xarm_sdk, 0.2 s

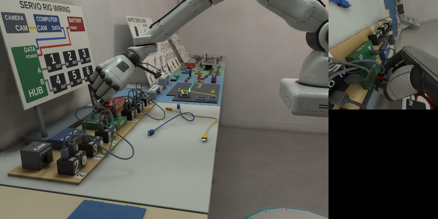R 846 253 74, 65 9 -76, -11 99 2, 0, tips 32 59 174, 31 90 178, 8 53 98, -14 52 85, -30 52 79. Base. Camera 392 1161 344, 22 -94 -28, -97 -23 1
arm.set_servo_cartesian([846.3, 252.7, 74.0, 178.2, 40.7, -175.0])
arm.set_gripper_position(0)
arm.move_thumb(31.6, 58.6, 174.4)
arm.move_index(31.1, 89.6, 178.3)
arm.move_middle(7.9, 52.5, 97.7)
arm.move_ring(-13.9, 52.2, 85.1)
arm.move_little(-30.0, 52.2, 79.4)
base.move(0.0, 0.0, 0.0)

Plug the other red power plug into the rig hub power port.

arm.set_servo_cartesian([846.8, 252.7, 71.7, 176.9, 44.6, -171.3])
arm.move_thumb(32.1, 71.5, 169.5)
arm.move_index(30.0, 75.8, 174.1)
arm.move_ring(-14.0, 51.5, 85.7)
arm.move_little(-29.1, 52.3, 79.4)
